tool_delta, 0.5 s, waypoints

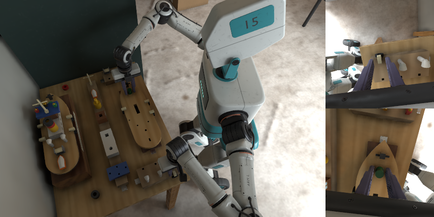R -173 936 714, 0 100 0, 92 0 39, 33. L 51 947 290, 1 100 1, -92 1 -38, 33. Base. Camera 1011, 0 84 54, 100 0 0

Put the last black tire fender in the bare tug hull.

R526491458500500500525 L500500517500500500467 B500500500
